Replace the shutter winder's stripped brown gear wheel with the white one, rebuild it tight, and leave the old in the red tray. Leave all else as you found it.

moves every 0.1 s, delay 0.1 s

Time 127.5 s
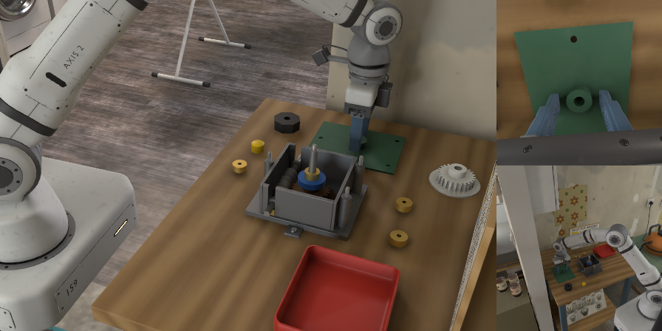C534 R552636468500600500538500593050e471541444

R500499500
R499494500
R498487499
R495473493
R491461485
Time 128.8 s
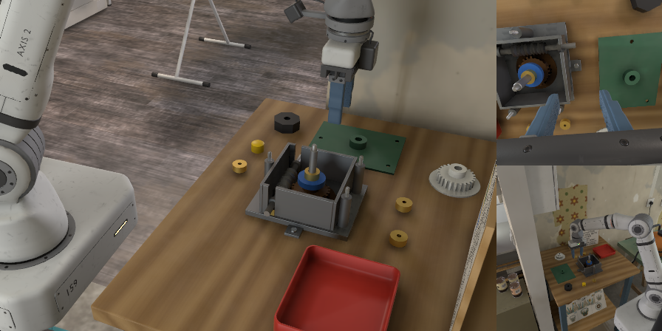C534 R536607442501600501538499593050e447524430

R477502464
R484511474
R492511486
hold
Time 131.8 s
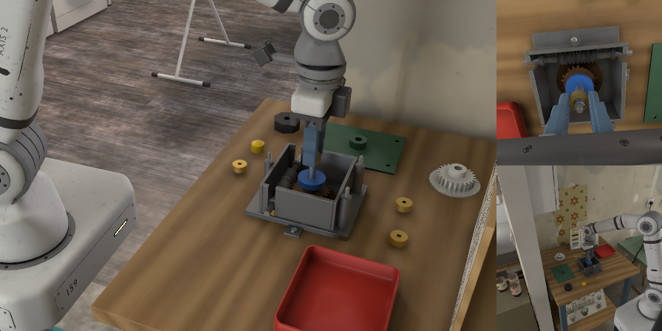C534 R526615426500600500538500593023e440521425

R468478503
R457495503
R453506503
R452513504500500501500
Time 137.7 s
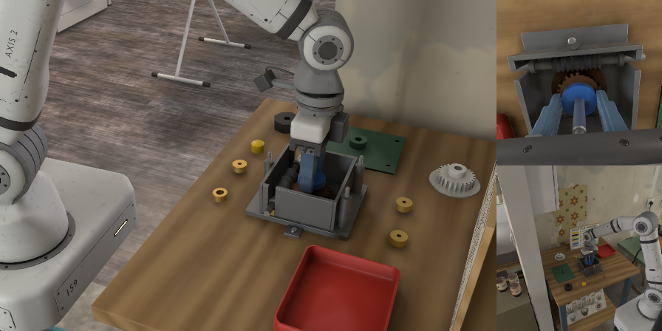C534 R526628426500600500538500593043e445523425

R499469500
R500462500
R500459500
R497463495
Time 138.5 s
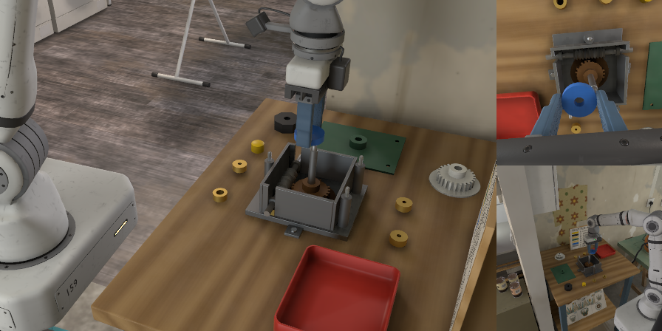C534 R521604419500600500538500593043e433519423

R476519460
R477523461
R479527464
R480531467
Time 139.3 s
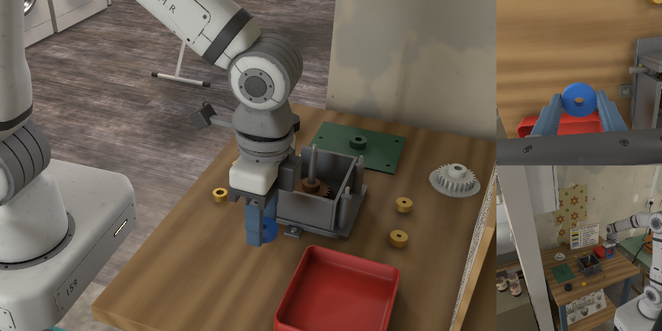C534 R504626390500600500538500593043e431519416

R498528498
R499517499
R500507500
hold
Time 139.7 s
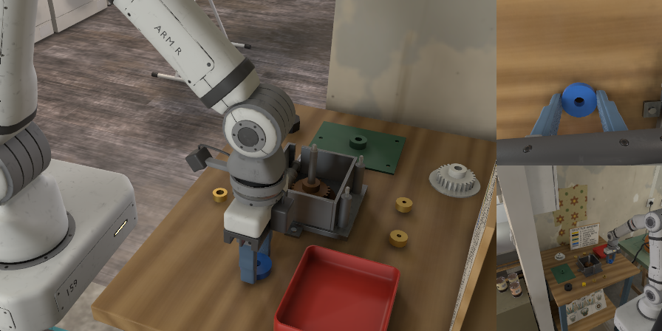C534 R503638388500600500538500593043e437521413

hold
R500501500500500500529
hold
hold
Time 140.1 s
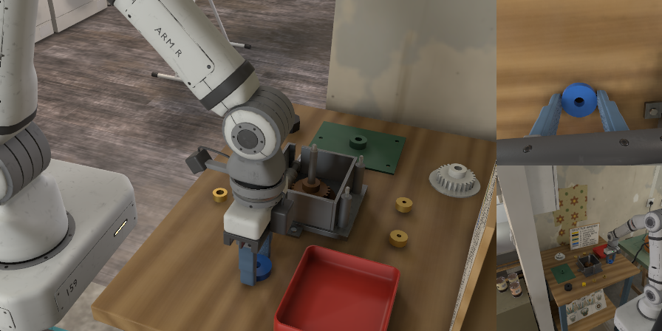C534 R503639388500600500537500593049e437521413

R500499501
hold
hold
R500497500
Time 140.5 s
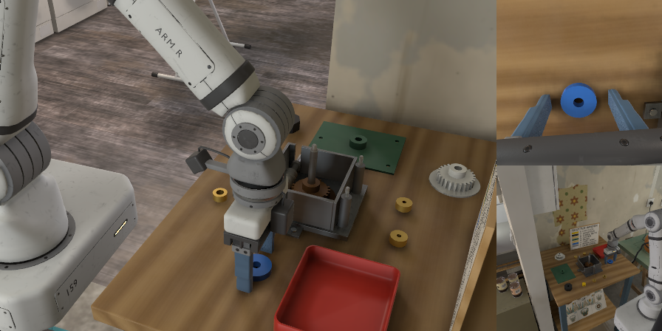C534 R503639388500600500538500593072e437521413

R500490500
R500478501
R502461503
R503451510
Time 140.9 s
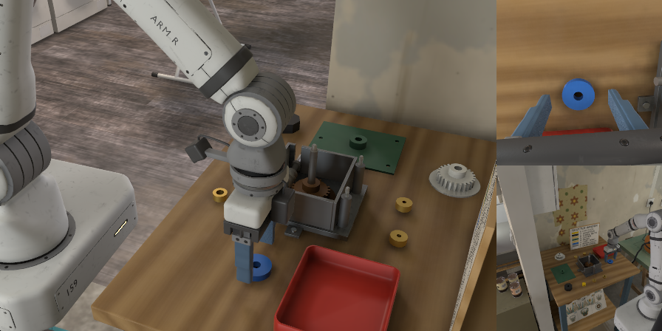C534 R503632388500600500538500593072e434520414

R506450521
R510456532
R513465542
R514474548
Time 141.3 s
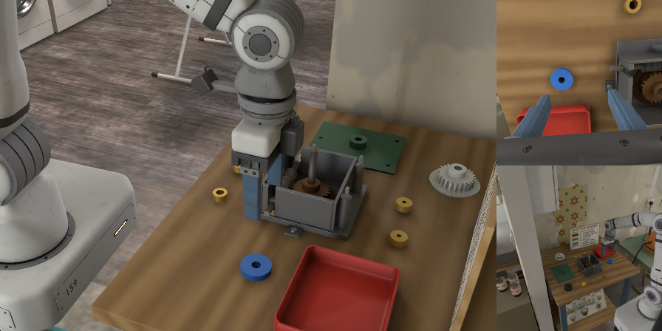C534 R506613398500600500538500593072e425517419

R515482552
R516490553
R516502553
R514517545
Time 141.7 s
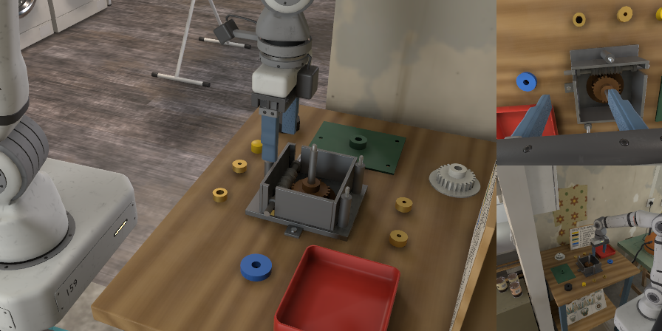C534 R513606420500600499538501593072e425517423

R509536527
R503548511
R500547502
R499536500
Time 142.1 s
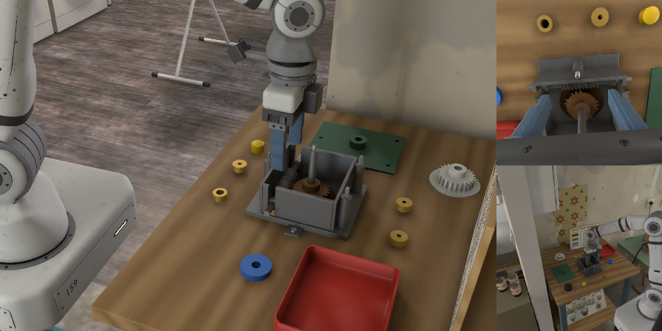C534 R516621430499600500538500593072e433519426

R500525500
R500516500
hold
hold
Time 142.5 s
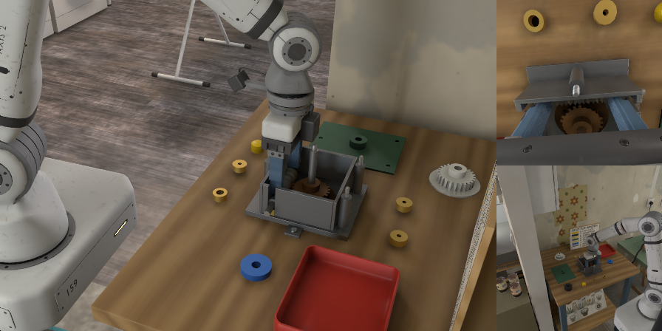C534 R516631430500600500538500593072e439521426

R500500500
hold
R500500500500500500460
R500499500500500500460
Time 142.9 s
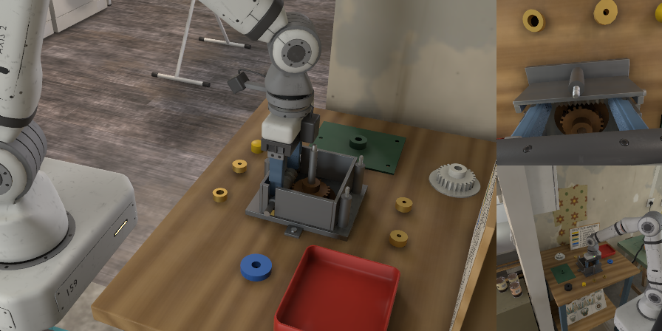C534 R516631430500600500538500593072e439521426

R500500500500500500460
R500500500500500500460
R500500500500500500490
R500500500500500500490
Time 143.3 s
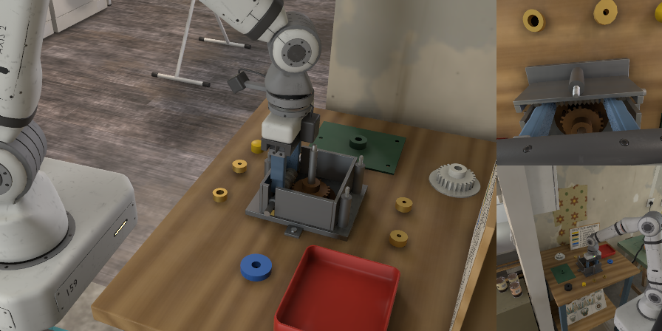C534 R516631430500600500538500593059e439521426

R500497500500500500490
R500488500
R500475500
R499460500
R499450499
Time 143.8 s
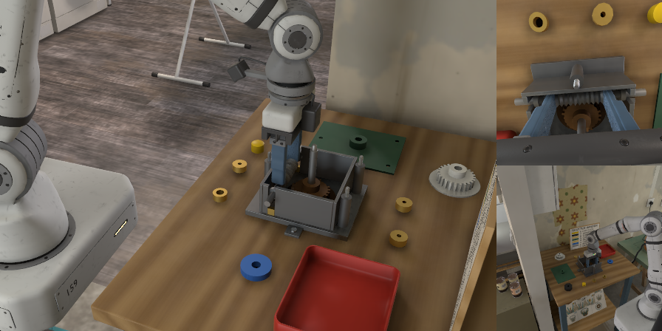C534 R516624430500600500538500593059e436520426

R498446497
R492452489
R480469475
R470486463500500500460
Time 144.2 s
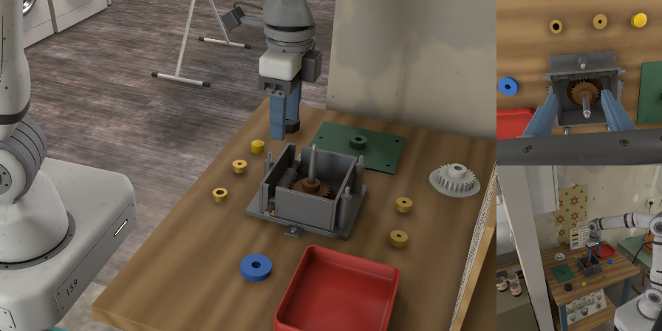C534 R513604427500600500537500593050e426518425

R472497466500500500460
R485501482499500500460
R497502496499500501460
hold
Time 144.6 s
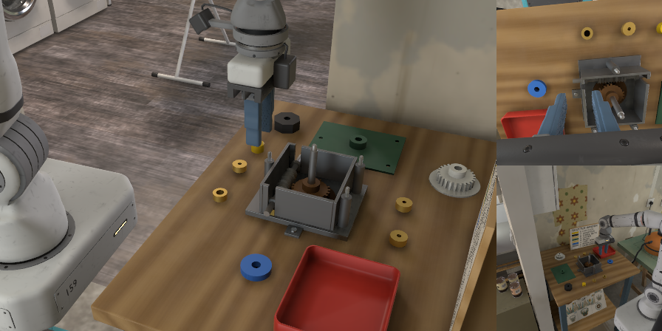C534 R504602416501600500537500593027e416516424

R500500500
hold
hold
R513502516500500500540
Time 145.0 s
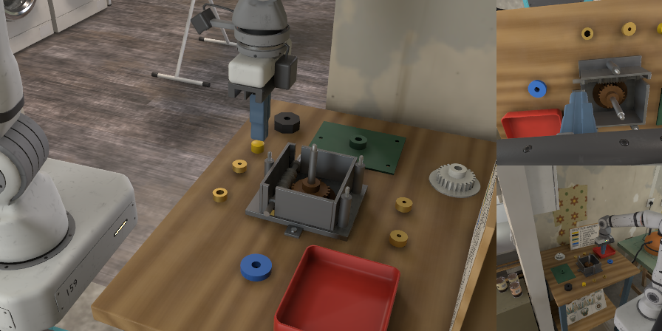C534 R504602416500600500538500593000e417516424

R526506532500500500540
R529515535500500500540
R522519527501500499540
R511513515501500499540
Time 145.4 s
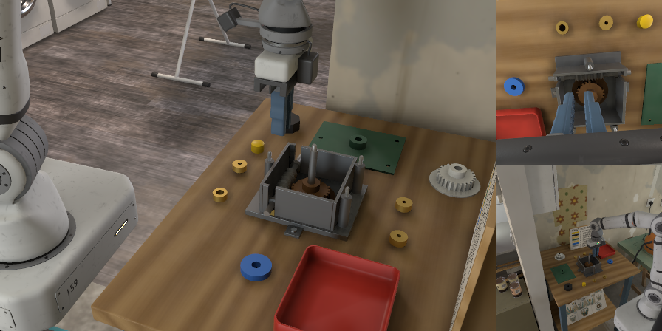C534 R513606427500600499537501593016e425517425

R504505506500500500540
R501500501500500500540
R500500500500500500533
hold
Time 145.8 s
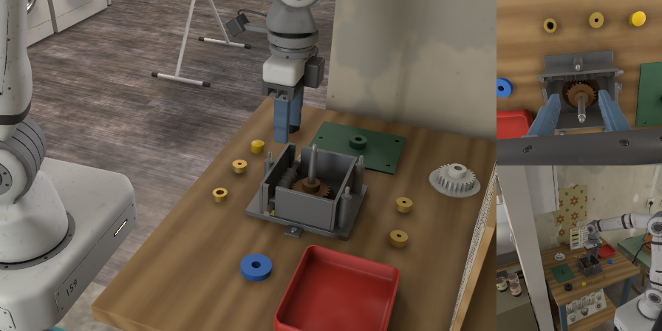C534 R516608430500600500538500593052e429518426

hold
R500515500
R500532500
R500543500
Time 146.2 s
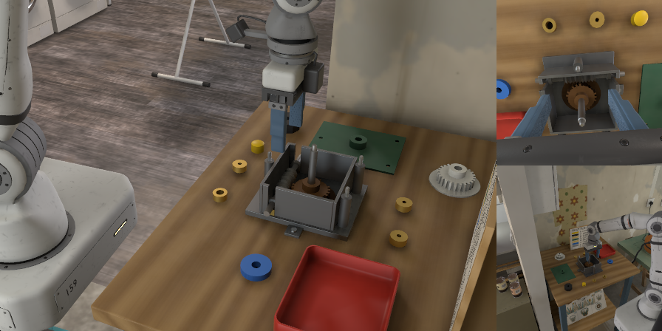C534 R515613430500600500538500593072e430518426

R499543499
R499536499
R500525500
R500512500
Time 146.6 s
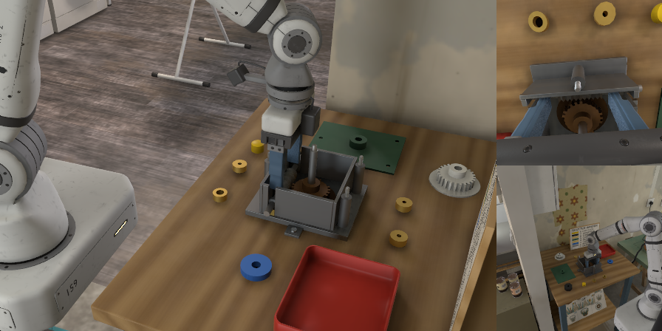C534 R516629430500600500538500593072e437520426

hold
R500500500
hold
R500500500501500500460
R500500500501500500460
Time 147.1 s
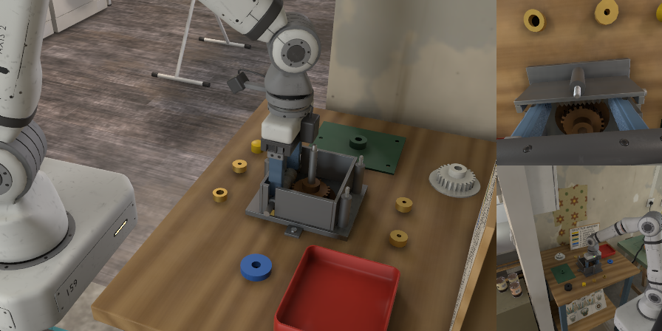C534 R516631430500600500538500593072e439521426

R500500500500500500460
R500499500500500500460
R500499500500500500460
R500499500500500500490
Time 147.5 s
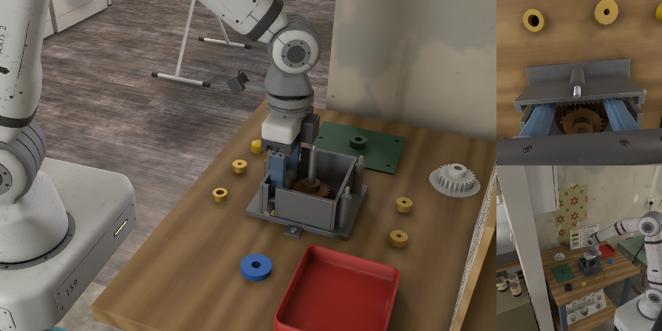C534 R516631430500600500537500593060e439521426

R500498500500500500490
R500490500500500500490
R500479500
R500465500
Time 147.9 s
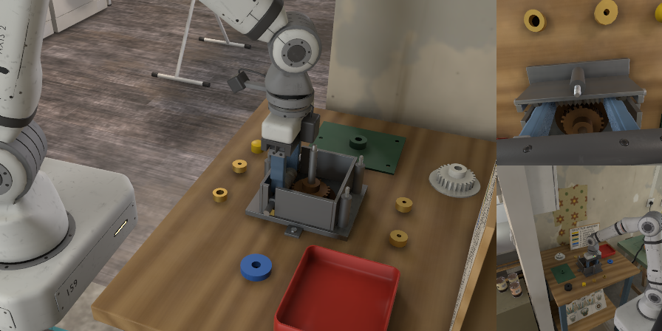C534 R516630430500600500538500593059e438521426

R499453500
R498447498
R495448493
R484463480
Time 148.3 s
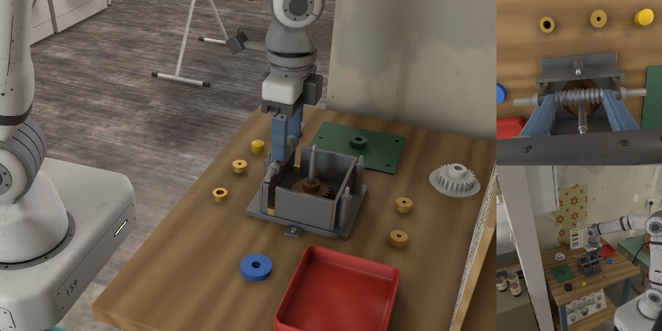C534 R515612430500600500537500593059e430518426

R473479466
R466494458
R465501457
R465509457
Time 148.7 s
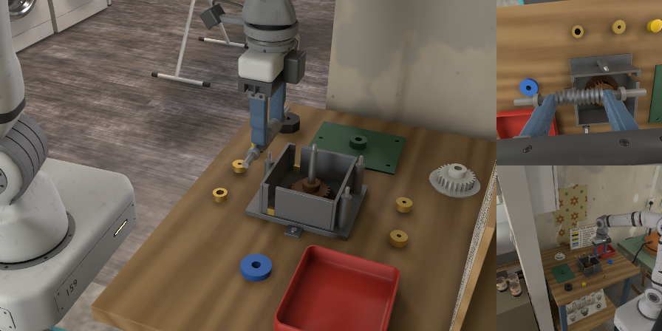C534 R506602418500600501538499593059e417516424

R465513458
R467520460
R470527463
R474536468
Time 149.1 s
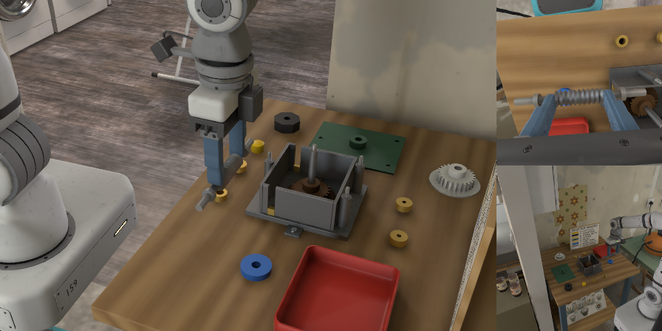C534 R490609398500600501538499593059e408516424

R480544475
R487548484
R492546491
R496535496
